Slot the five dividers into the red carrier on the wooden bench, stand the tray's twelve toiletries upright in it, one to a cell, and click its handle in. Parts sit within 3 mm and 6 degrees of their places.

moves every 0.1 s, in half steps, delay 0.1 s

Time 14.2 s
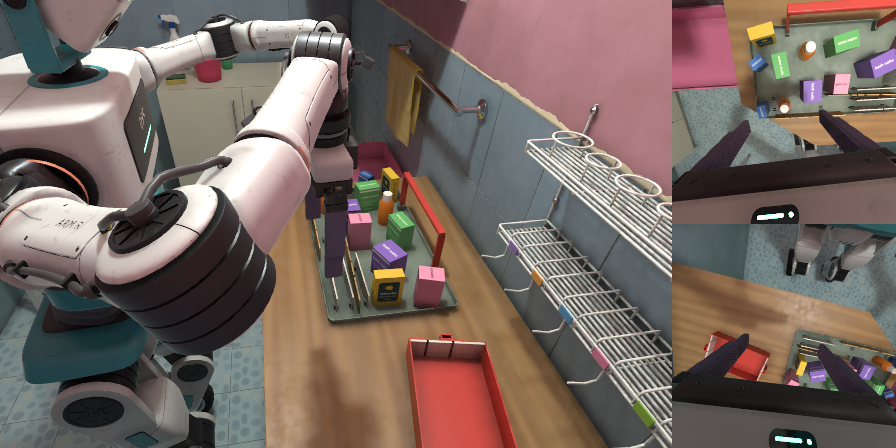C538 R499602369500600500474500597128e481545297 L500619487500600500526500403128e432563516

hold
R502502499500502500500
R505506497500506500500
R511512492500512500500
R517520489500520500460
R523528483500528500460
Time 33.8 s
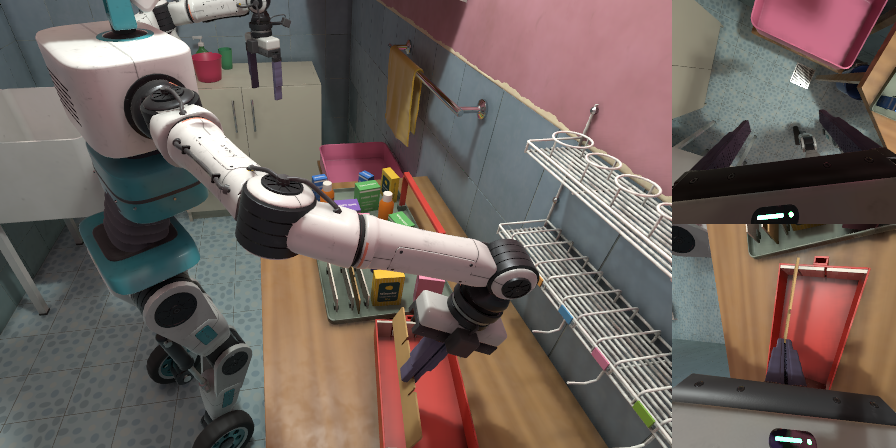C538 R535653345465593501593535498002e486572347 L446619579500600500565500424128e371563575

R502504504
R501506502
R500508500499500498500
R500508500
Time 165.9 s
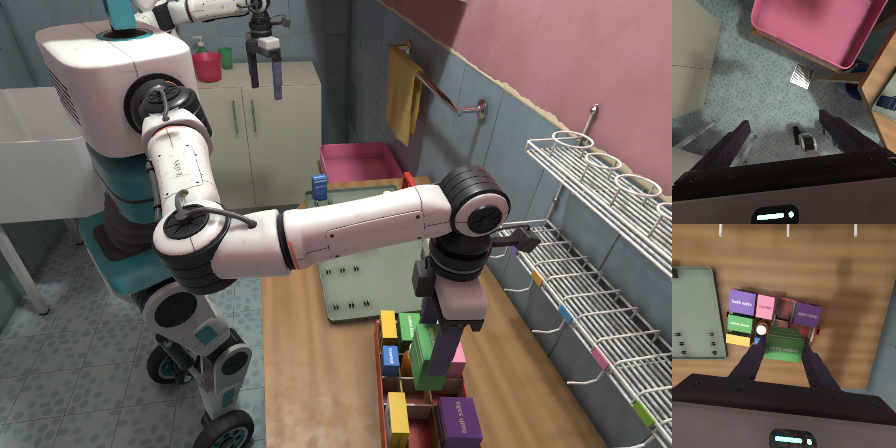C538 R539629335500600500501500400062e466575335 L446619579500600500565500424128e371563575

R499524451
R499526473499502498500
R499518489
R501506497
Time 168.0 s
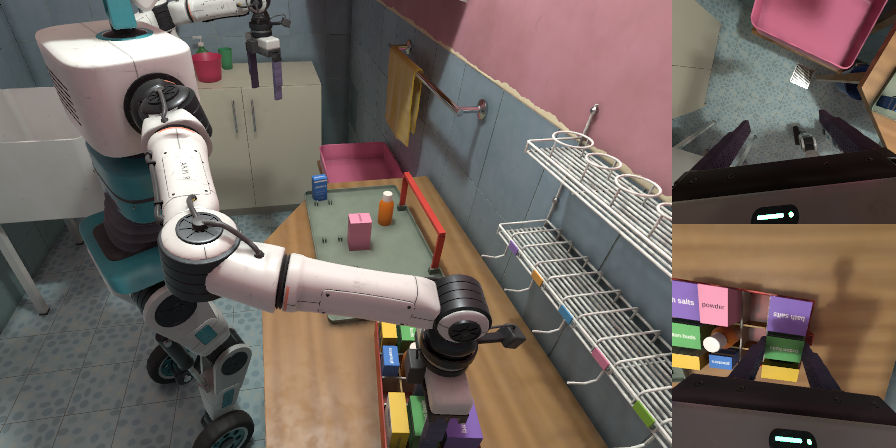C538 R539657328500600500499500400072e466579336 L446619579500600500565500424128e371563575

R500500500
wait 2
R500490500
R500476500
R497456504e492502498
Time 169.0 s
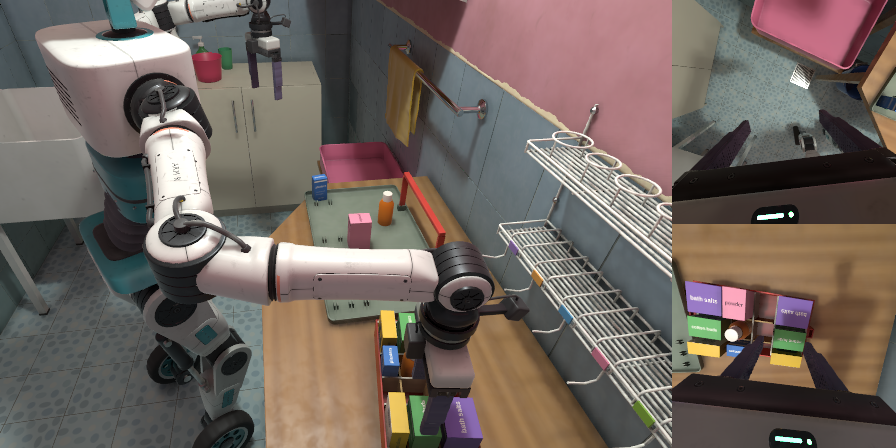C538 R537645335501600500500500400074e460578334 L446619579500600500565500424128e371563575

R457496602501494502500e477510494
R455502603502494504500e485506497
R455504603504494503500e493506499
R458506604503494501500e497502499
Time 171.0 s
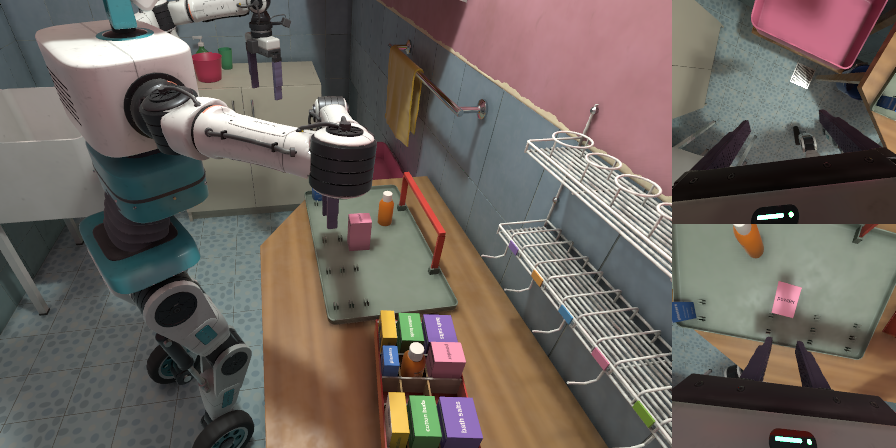C538 R500647449500600499524499403044e510564380 L446619579500600500565500424128e371563575

R482504607503494501500
R486502610502492499500
R486502610502492499500
R486502610502494499500
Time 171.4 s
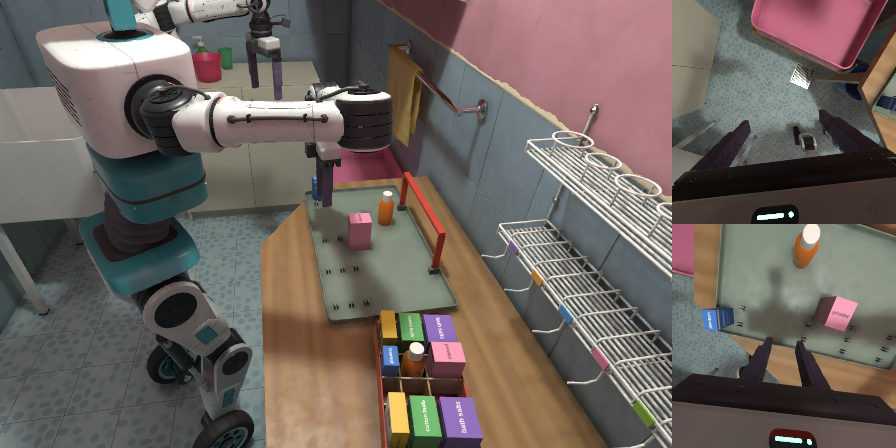C538 R496648473500600499529499404044e515563406 L446619579500600500565500424128e371563575

R485504608503494501500
R487502600503494501500
R490502584502494499500
R494502565502496499500
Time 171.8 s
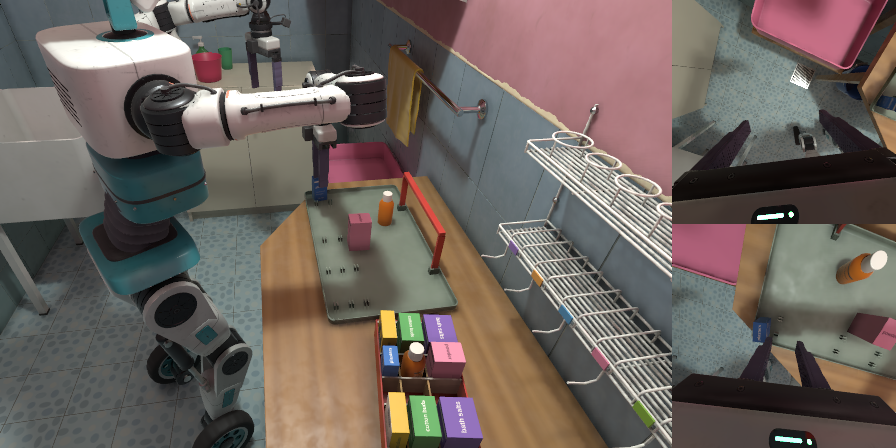C538 R493649495500600499533500405044e513565427 L446619579500600500565500424128e371563575

R496502543
R500500521
R501500506
hold
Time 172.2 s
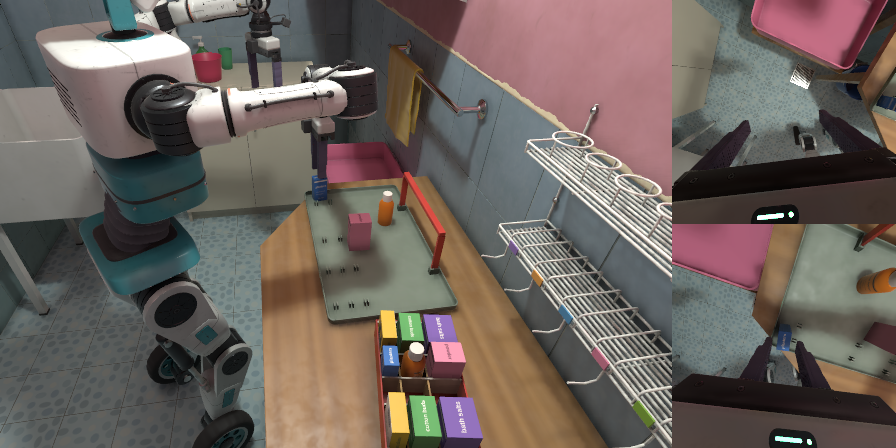C538 R492649503500600500534500406044e511565432 L446619579500600500565500424128e371563575

hold
hold
R503508501500498500500
R501518502e498502505
R500532500
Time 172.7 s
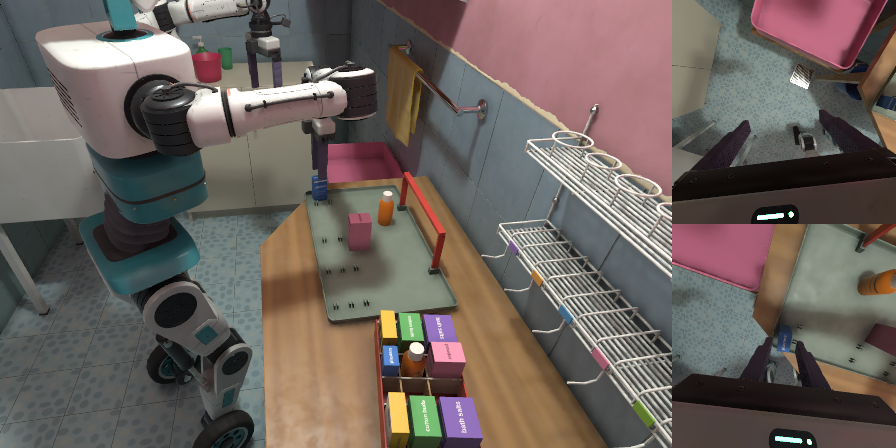C538 R492651503500600500535500406044e511566433 L446619579500600500565500424128e371563575

R500540500
R500538500
R500524500
R500510500
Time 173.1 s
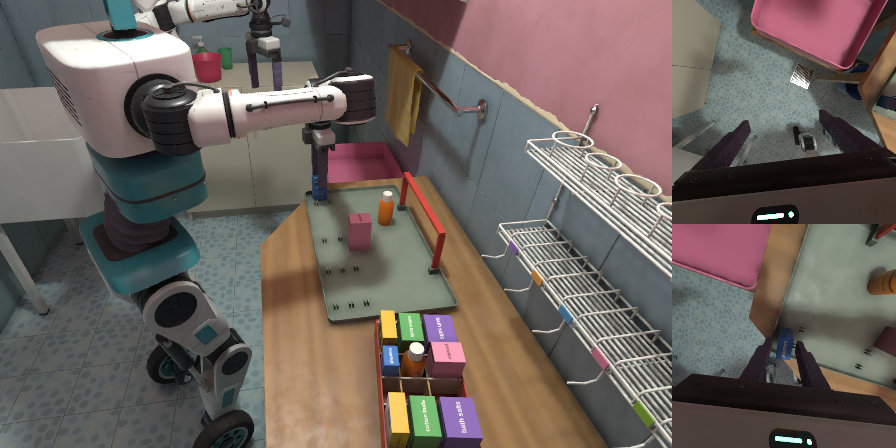C538 R492658503500600500535500406044e511569434 L446619579500600500565500424128e371563575

hold
hold
R500500500500500500478
hold
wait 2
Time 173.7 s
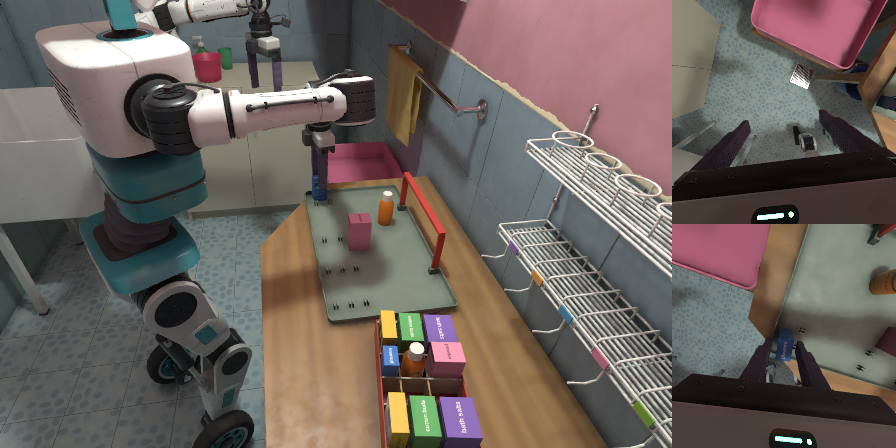C538 R492659503500600500535500406029e511569434 L446619579500600500565500424128e371563575

hold
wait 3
R500490500
R500478500
R501456497
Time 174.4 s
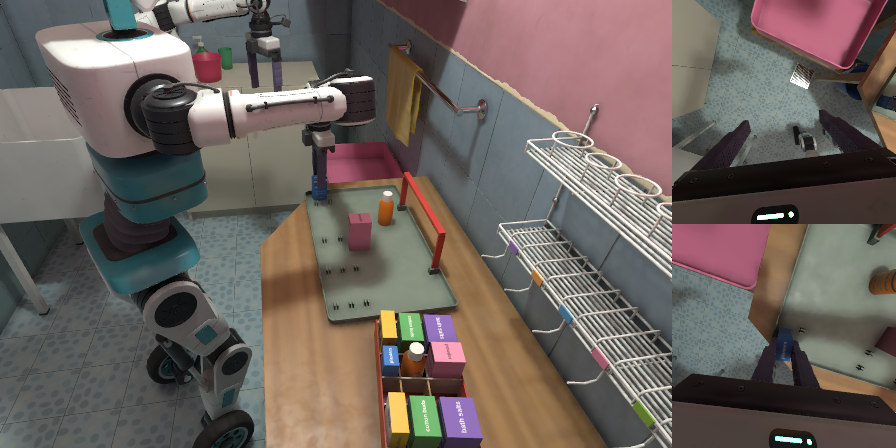C538 R492657503500600500535500406025e511568433 L446619579500600500565500424128e371563575

R501440486500498500500
R503442455500490500500
R505452420500482500500
R507466399498480501500
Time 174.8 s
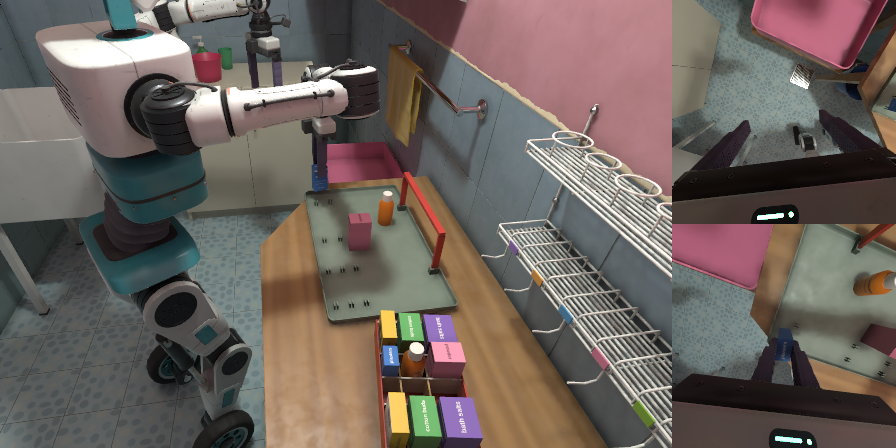C538 R493646497500600501539501408025e513562422 L446619579500600500565500424128e371563575

R509476393498478501500
R510484391498478501500e502488393
R510490391496478502500
R510490391496478502500
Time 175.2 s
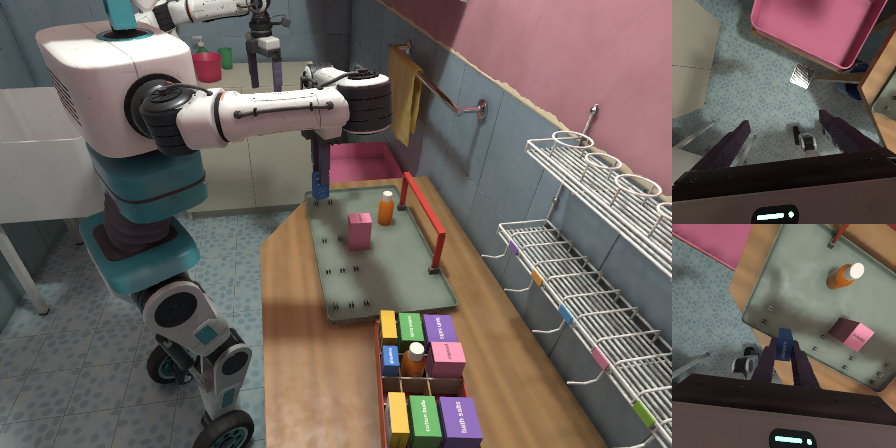C538 R494640474500600501554501416025e514560398 L446619579500600500565500424128e371563575

R512492390497476499500
R514492390497476499500
R514490390498478501500
R517490391498478501500
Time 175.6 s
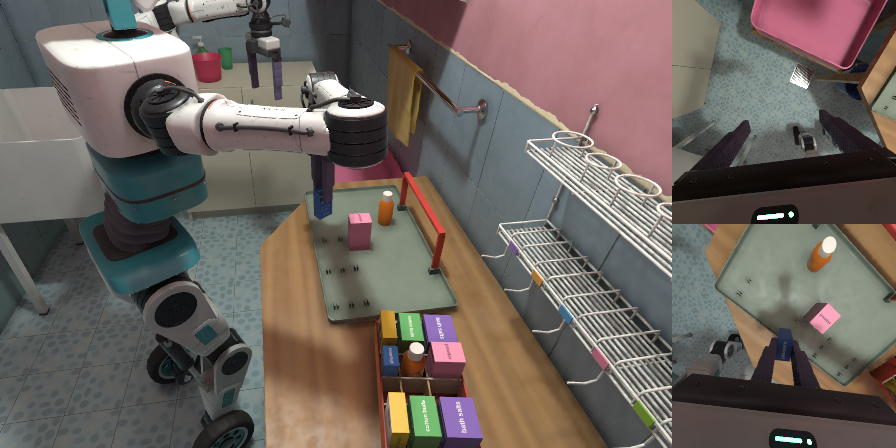C538 R497638450500600501568500426025e506564372 L446619579500600500565500424128e371563575

R520492392498476501500
R521492391497476499500
R524490392497478499500
R527490393497478499500
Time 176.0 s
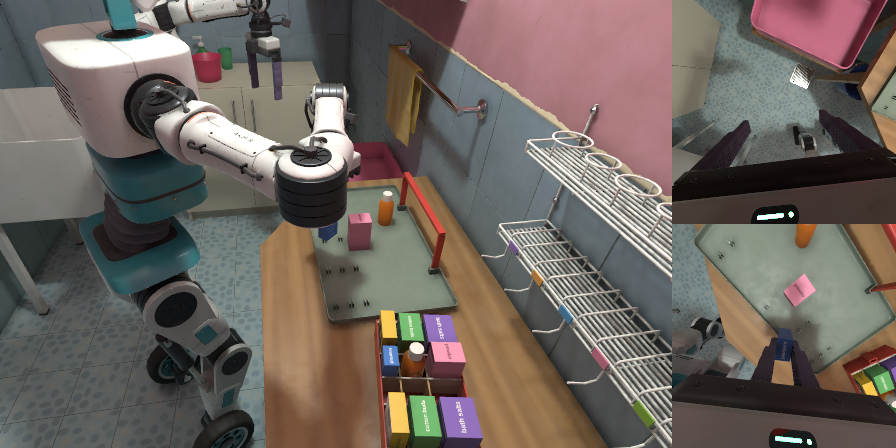C538 R501636427500600501579500439025e489571349 L446619579500600500565500424128e371563575

R529492392498476501500e406540434
R531492393498476501500e411542448
R532490395497478499500
R532490395496478500500
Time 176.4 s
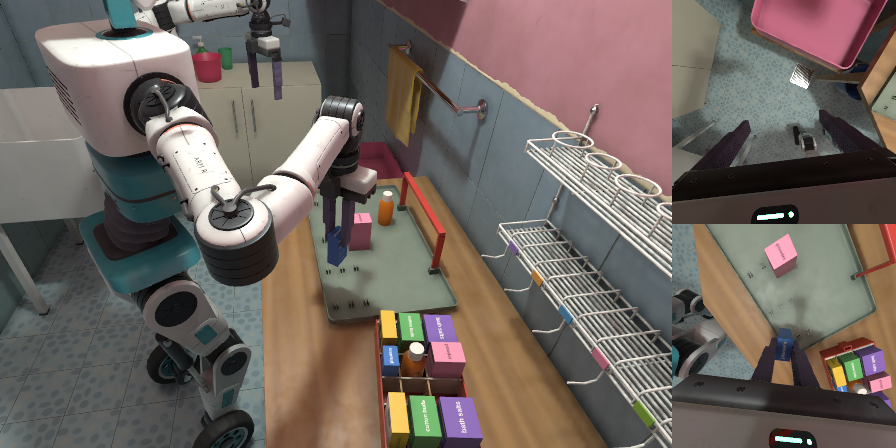C538 R507634404500600502589501454025e469579337 L446619579500600500565500424128e371563575

R534490394497478499500e438496477
R538492392498478501500e446480479
R538490393497478499500e458478486
R540490397497476499500e469472489
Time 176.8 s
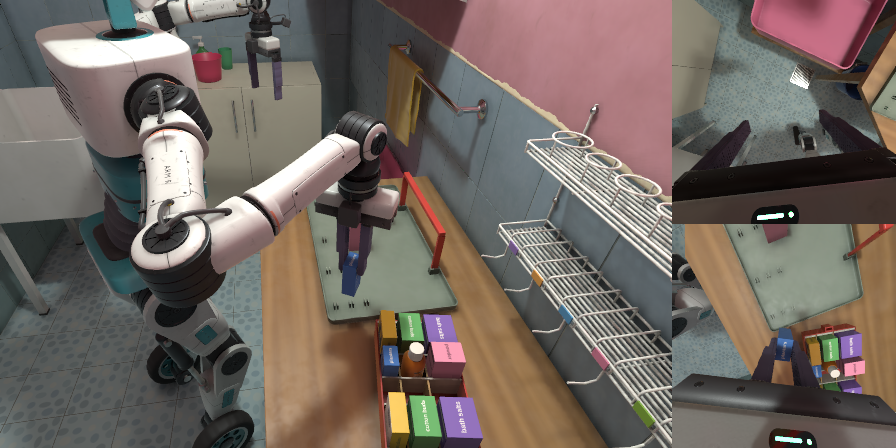C538 R514632381499600501595501469025e457577333 L446619579500600500565500424128e371563575

R543490398497476499500
R543490398499478498500
R541492399499478498500
R537496408497480499500e505500502
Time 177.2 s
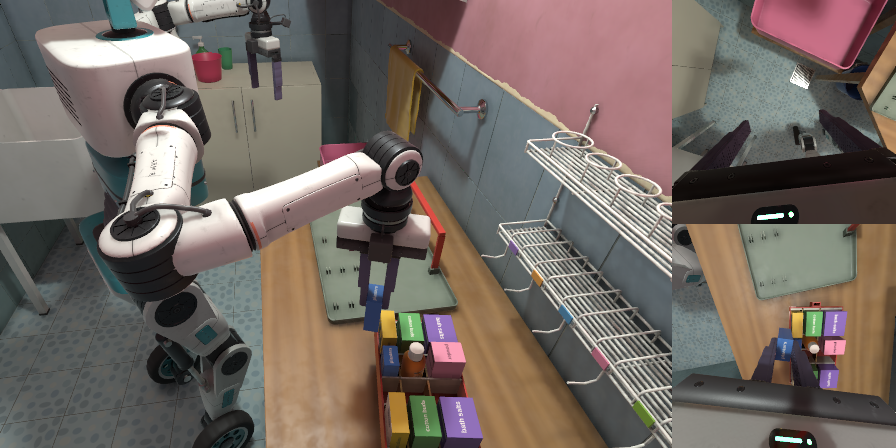C538 R523630359500600501599500486025e454573332 L446619579500600500565500424128e371563575

R533502421497484499500
R525510444497488499500
R515516465497492499500
R508512485
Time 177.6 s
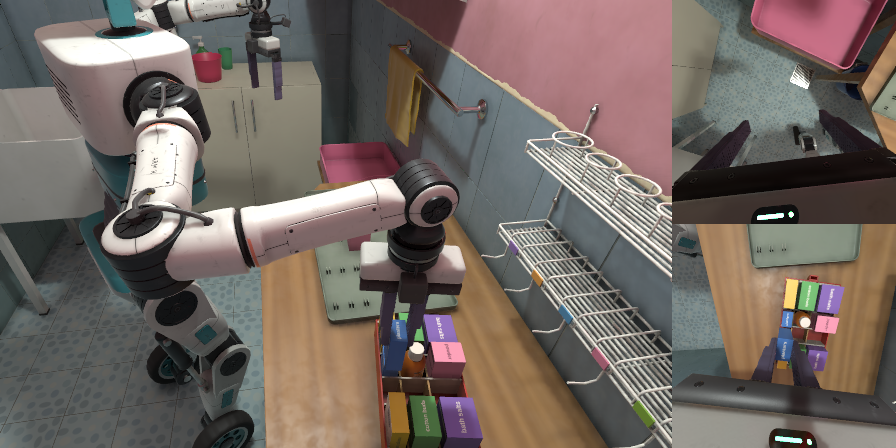C538 R529631344500600500600500498025e455573332 L446619579500600500565500424128e371562575

hold
hold
R500500500
hold
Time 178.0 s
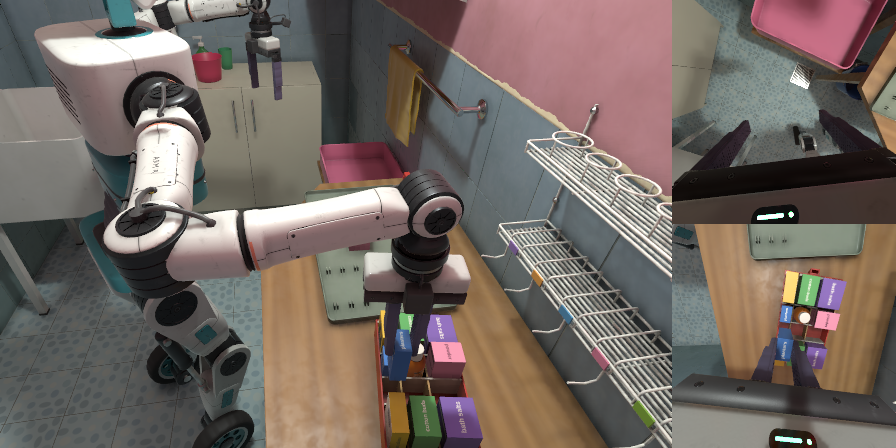C538 R529632343500600500600500499025e456573332 L446619579500600500565500424128e371562575

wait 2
R498510501
R498522501502500499500
R500542500
R500558500e500512500
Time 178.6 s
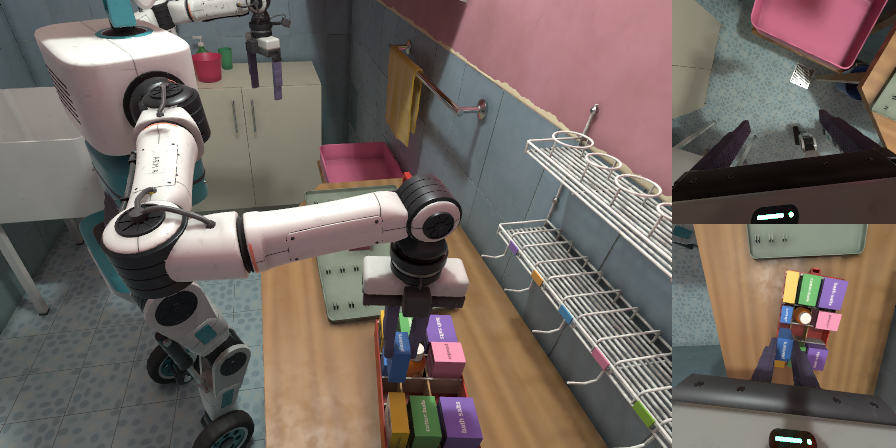C538 R529635343500600500600500499025e455574332 L446619579500600500565500424128e371562575

R499570498e500512500
R500574500e498514501
R500568500
R500558500
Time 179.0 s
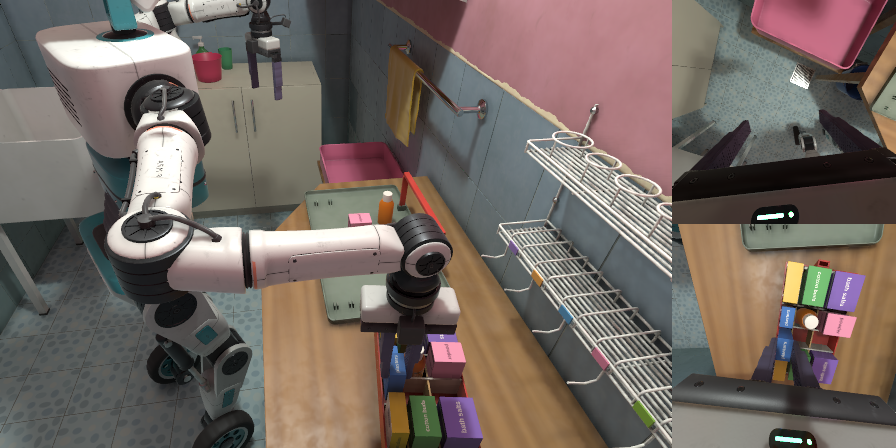C538 R529650343500600500600500498025e455576332 L446619579500600500565500424128e371562575

R500542500
R500524500500500500513
R500510500
hold
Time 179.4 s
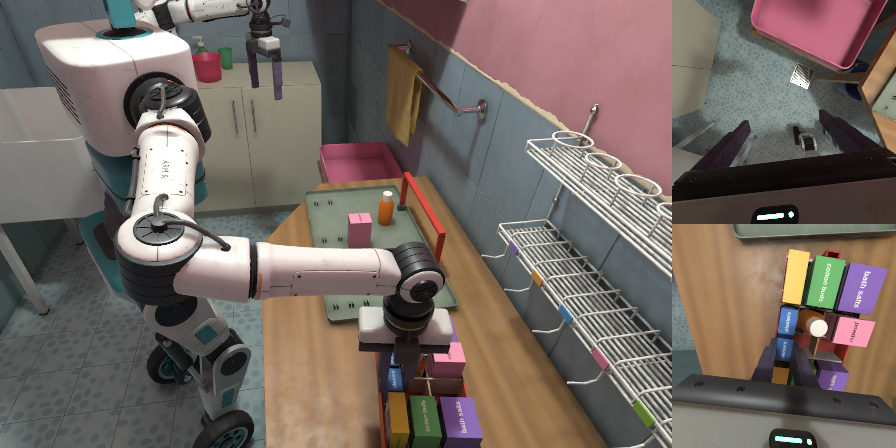C538 R529659343500600500600500499025e456576333 L446619579500600500565500424128e371563575

hold
hold
hold
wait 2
R500490500
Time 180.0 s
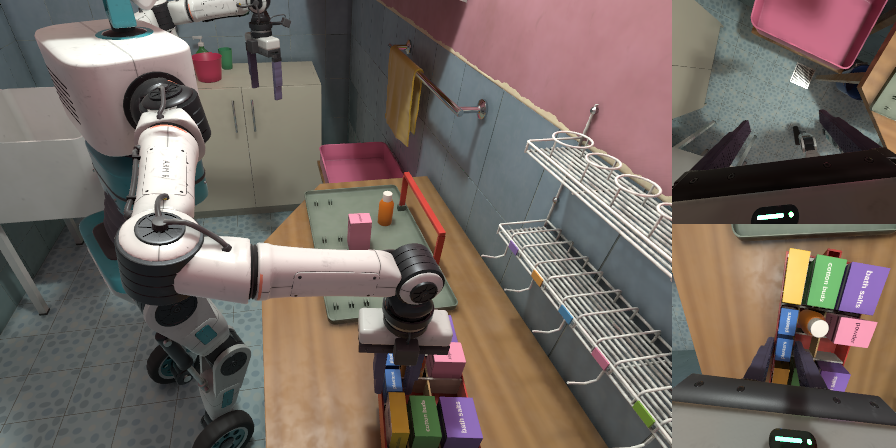C538 R529659343500600500600500499038e456576333 L446619579500600500565500424128e371563575

R500476500
R498454501e492498498
R499438507500500500533e492498498
R497436538e497498499
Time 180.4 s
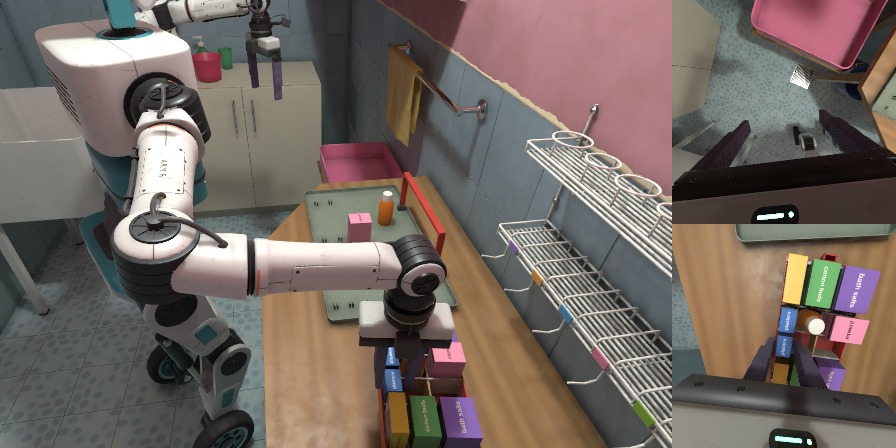C538 R529651343500600500600500499038e455576332 L446619579500600500565500424128e371563575

R493446572500498500500
R492466595500496500500
R490488605501496502500
R490500609501496502500e534498509
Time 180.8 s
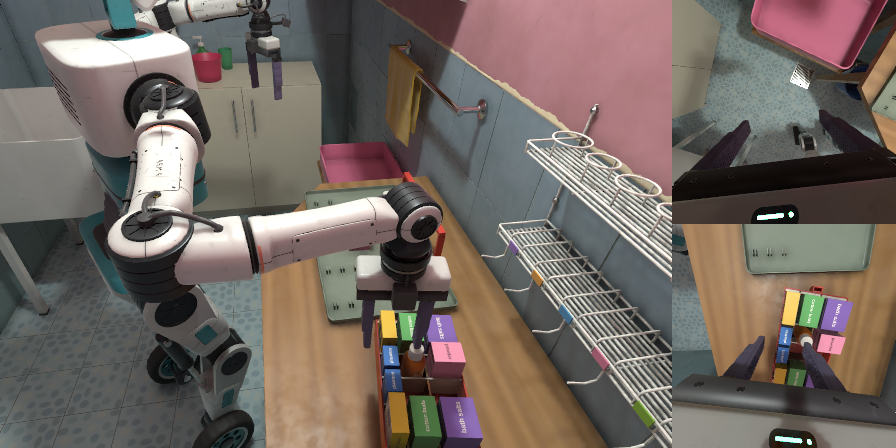C538 R528642359501600500600499500071e458574333 L446619579500600500565500424128e371563575

R488504610501496502500e543500513
R488504610501496502500e550496517
R488504610501496502500e558498524
R490504609500496500500
